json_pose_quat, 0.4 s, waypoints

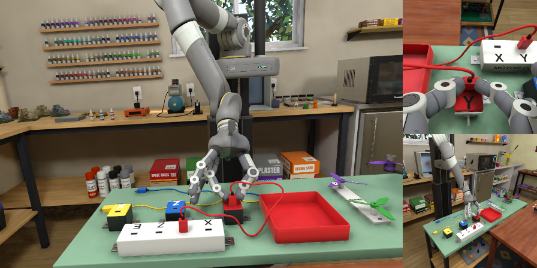R 635 -149 73, 74 -12 -67, -15 -99 2, 12, tips 0 -19 175, 30 94 176, 0 16 177, -30 94 176. Base. Camera 1178 -261 354, -97 8 -23, 10 99 -6
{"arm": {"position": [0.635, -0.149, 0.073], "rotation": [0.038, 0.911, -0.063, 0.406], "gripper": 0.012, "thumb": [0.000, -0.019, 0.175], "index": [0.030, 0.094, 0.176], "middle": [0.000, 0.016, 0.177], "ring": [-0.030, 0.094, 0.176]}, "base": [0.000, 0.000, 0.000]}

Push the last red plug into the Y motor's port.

{"arm": {"position": [0.635, -0.149, 0.074], "rotation": [0.038, 0.910, -0.063, 0.407], "gripper": 0.020, "thumb": [0.000, -0.024, 0.175], "middle": [0.000, 0.021, 0.177], "ring": [-0.030, 0.095, 0.176]}}
